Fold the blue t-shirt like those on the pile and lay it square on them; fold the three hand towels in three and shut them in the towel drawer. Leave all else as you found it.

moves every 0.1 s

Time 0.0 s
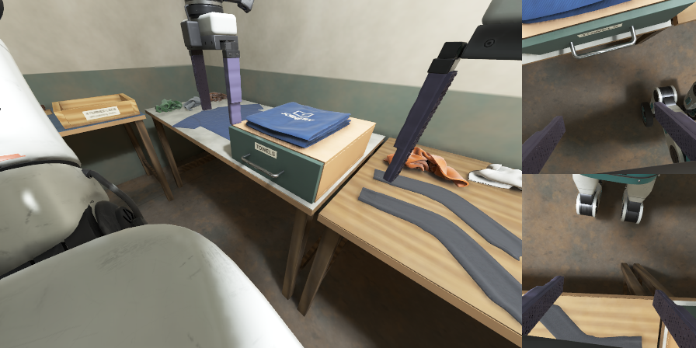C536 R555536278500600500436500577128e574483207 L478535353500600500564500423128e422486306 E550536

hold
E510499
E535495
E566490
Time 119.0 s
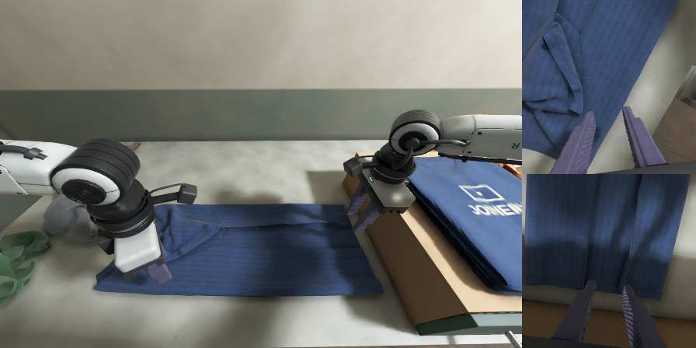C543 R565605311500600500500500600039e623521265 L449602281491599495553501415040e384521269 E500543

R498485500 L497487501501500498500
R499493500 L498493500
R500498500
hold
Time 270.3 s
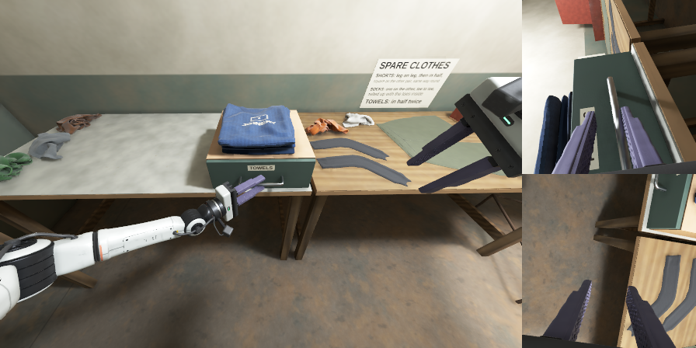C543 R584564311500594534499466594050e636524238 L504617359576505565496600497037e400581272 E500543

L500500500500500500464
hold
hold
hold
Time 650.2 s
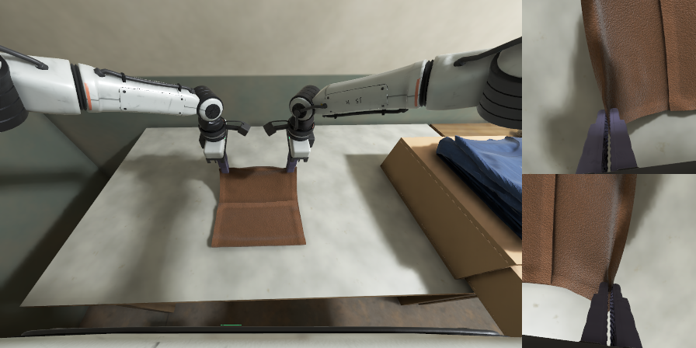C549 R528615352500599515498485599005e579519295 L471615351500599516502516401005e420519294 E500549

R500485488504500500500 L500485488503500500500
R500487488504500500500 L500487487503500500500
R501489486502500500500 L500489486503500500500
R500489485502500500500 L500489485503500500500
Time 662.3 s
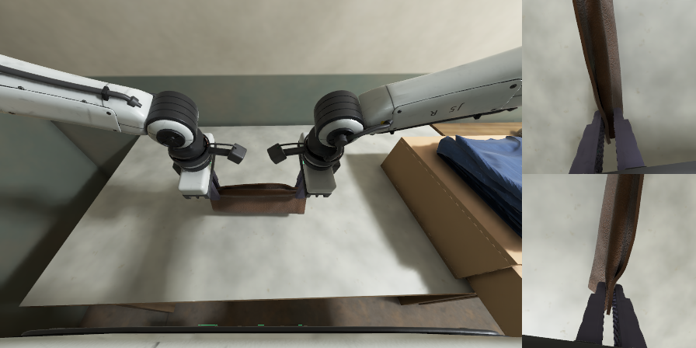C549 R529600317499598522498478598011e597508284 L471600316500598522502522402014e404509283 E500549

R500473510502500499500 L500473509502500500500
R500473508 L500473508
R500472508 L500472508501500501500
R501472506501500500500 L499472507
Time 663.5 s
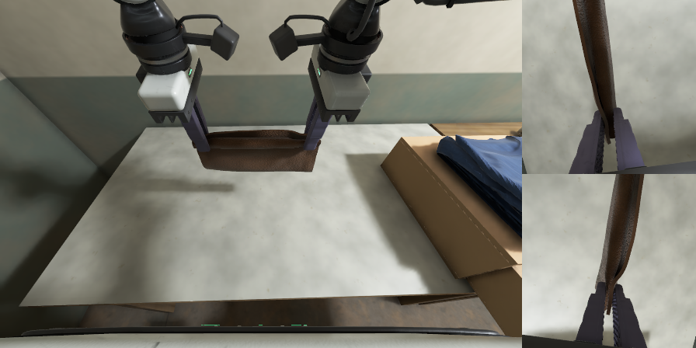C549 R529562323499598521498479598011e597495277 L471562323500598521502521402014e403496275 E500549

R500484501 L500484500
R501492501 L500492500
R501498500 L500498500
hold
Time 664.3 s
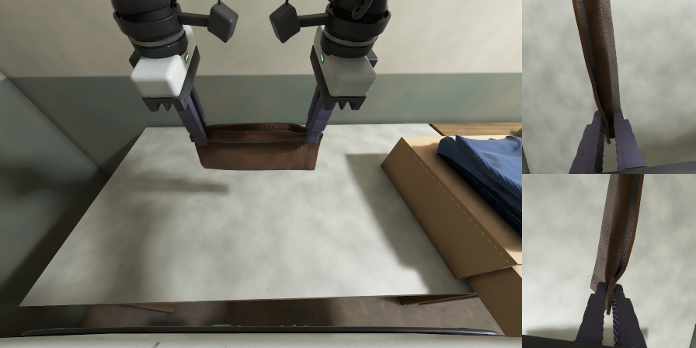C549 R529559323499598521498479598011e597494276 L471559323500598521502521402014e404495275 E500549

hold
hold
hold
hold
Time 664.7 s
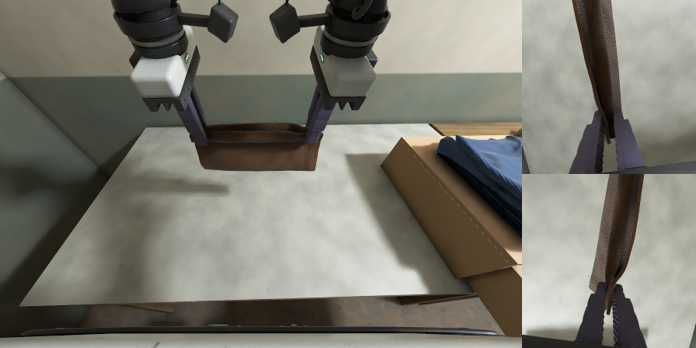C549 R529559323499598521498479598011e597494276 L471559322500598521502521402014e404495275 E500549

hold
hold
hold
hold
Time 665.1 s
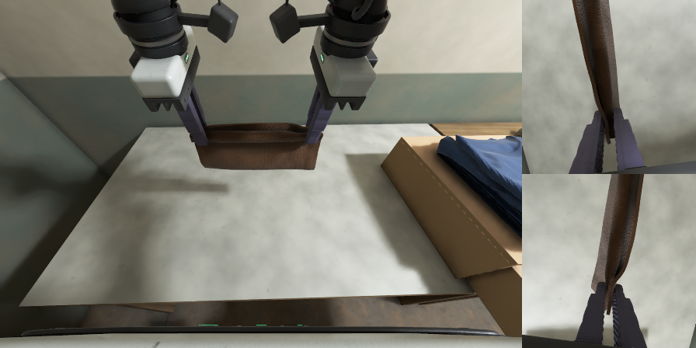C549 R529559323499598521498479598011e597494276 L471559323500598521502521402014e404495275 E500549

B498500504
B494500509
B489500516
B484500523
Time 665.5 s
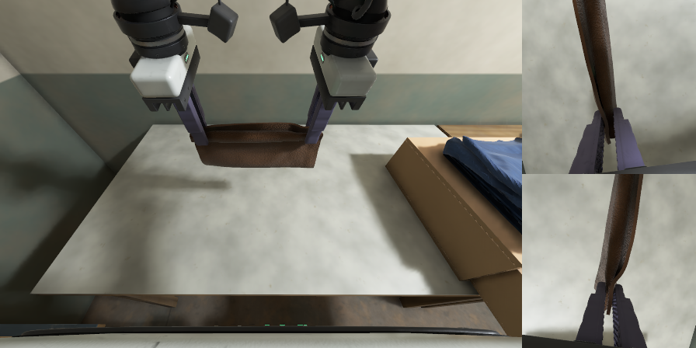C549 R529559323499598521498479598011e597494276 L471559322500598521502521402014e404495276 E500549

L499499499 B480499529
R499499500 B476499535
B473499541
L499500499 B469499547
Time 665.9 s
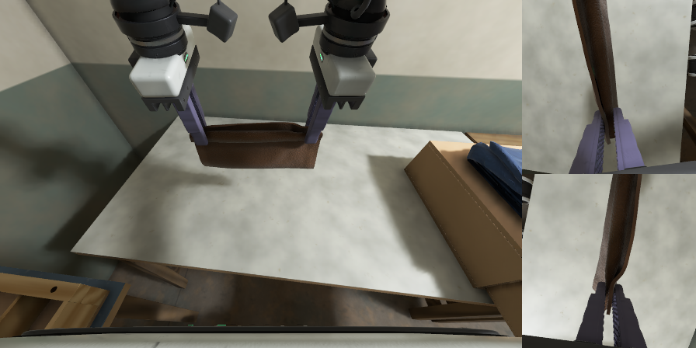C549 R528559324499598521498479598011e598494276 L471559322500598521501521402014e405495278 E500549

B465498552
L499500499500499501500 B462498557
B459498562
R500500500 B456497566
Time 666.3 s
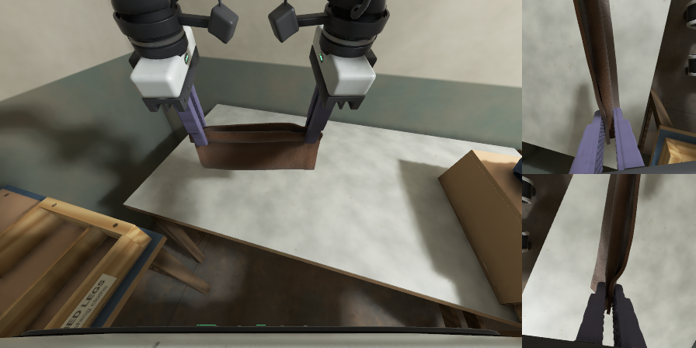C549 R528559324499598521498479598011e598494276 L471560322499598521502521402013e406494280 E500549

B454497570
B452497573
B450497576
B448496578
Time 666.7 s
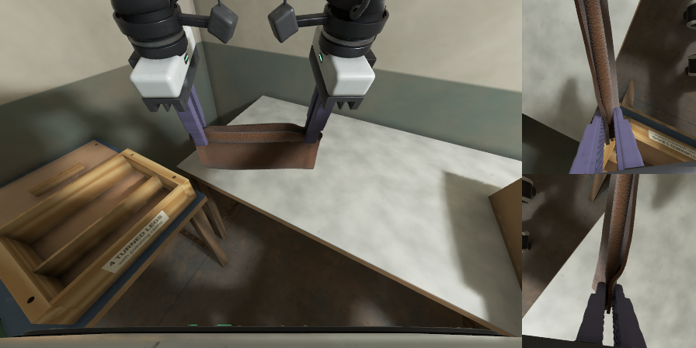C549 R528559324499598521498479598011e599494276 L471560322499598521502521402013e406495281 E500549

B446496580
B445496581
R500500499 B445496582
B446495583
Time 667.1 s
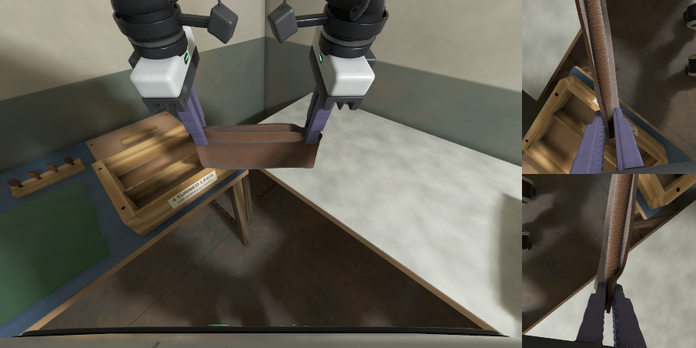C549 R528559323499598521498479598011e599494276 L471560322500598521502521402013e406495281 E500549

L500499500 B446495582
B446496581
L500500500500500500494 B447497580
L500500500500500500495 B448497578
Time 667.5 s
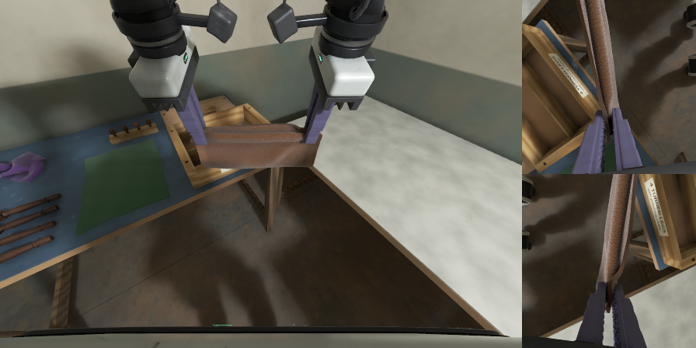C549 R528559324499598521498479598011e599494276 L471559322500598521502521402011e406495281 E500549

L500500500499500500495 B450496576
B452496573
B454497570
B456498566
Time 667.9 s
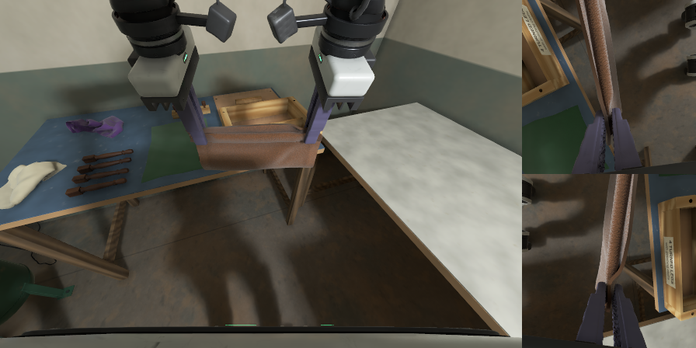C549 R528559324499598521498479598010e598494276 L471559322500598520501520402010e405495280 E500549

B459498561
B462498556
R502500501 B466498552
L501500501 B469499547
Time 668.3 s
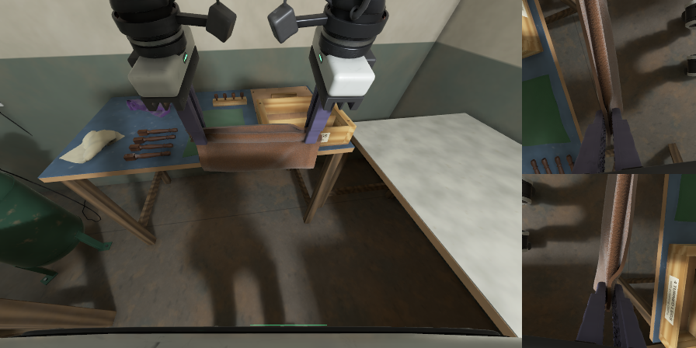C549 R528559324499598521498479598010e598494276 L471559322500598521501521402010e405495279 E500549

B473499541
B477499534
R501500500 B481499528
B485500522
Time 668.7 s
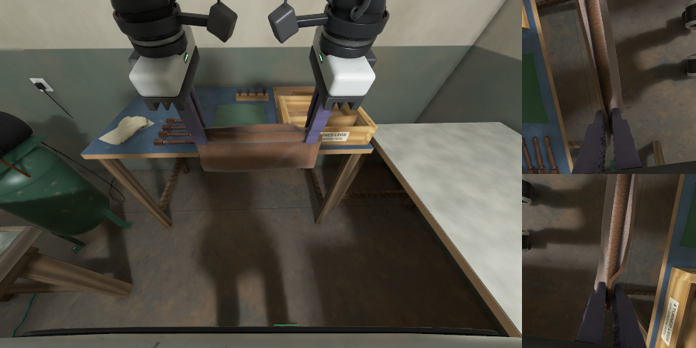C549 R528559324499598521498479598010e597494276 L471559323500598520502520402010e404495277 E500549

R501500500 B490500516
L501500501 B494500509
B497500503
B493500500
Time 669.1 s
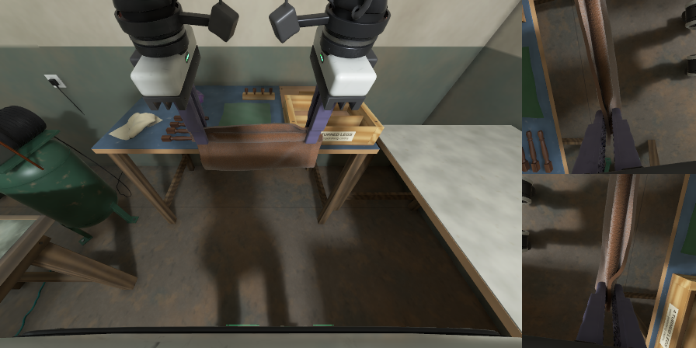C549 R528559323499598521498479598010e597494276 L471559323500598520502520402010e404495275 E500549

B483500500
B472500501
B462500501
L500499498 B453500500
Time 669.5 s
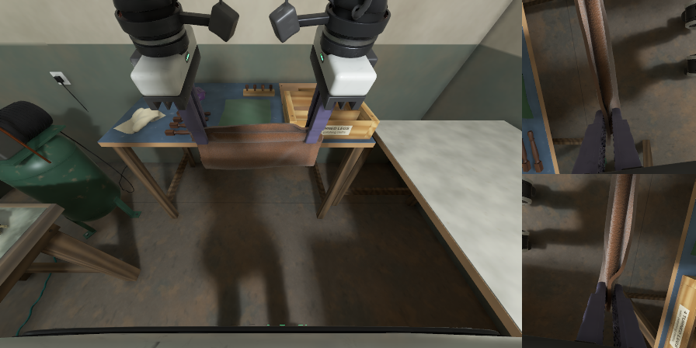C549 R529559323499598521498479598010e597494278 L471559323500598520502520402010e404495278 E500549

B446500500
B441500501
B438500501
B435500501
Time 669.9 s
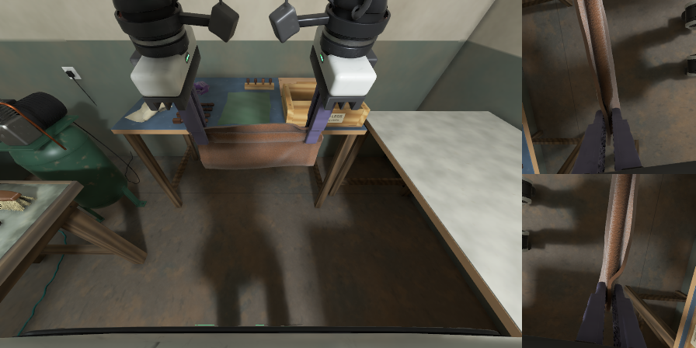C549 R528559323499598521498479598010e597494280 L471559322500598520502520402010e404495279 E500549

B435500501
B436500501
B439500500
B443500500
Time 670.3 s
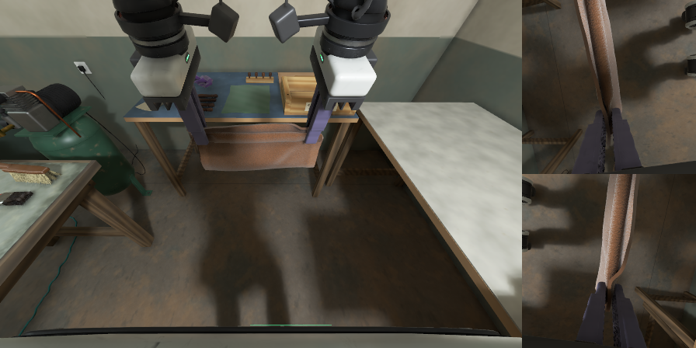C549 R528559323499598521498479598010e597494279 L471559323500598520502520402010e404495279 E500549

B450500500
B458500501
B467500501
B476500500
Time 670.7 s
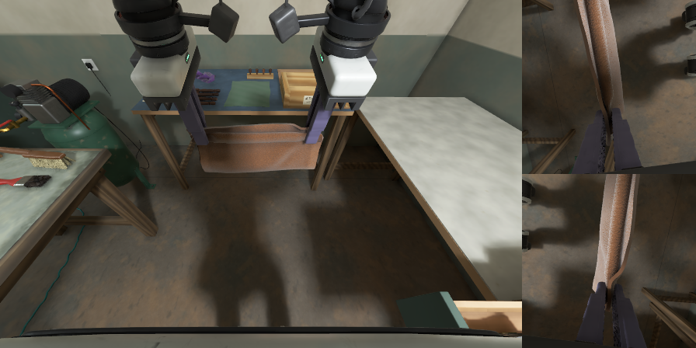C549 R528559324499598522498478598010e597494278 L471559323500598521502521402010e404495277 E500549

B486500500
B496500499
B501500495
B501500488
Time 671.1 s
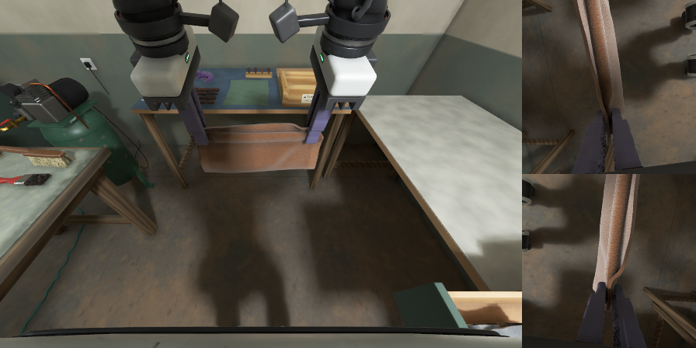C549 R529559323499598521498479598010e597494276 L471559322500598520502520402010e404495275 E500549

B500500481
B499500474
R501500500 B499500468
B499500462
